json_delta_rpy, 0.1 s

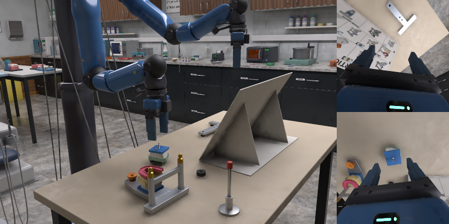R 372 -370 106, 0 0 -100, 25 97 0, 74. L 624 -39 301, 0 0 -100, 0 100 0, 94. Base. Camera 631 -1333 439, -22 94 -25, 98 22 -4

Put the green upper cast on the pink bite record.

{"right": {"position": {"x": -0.3, "y": 0.5, "z": -1.4}}}
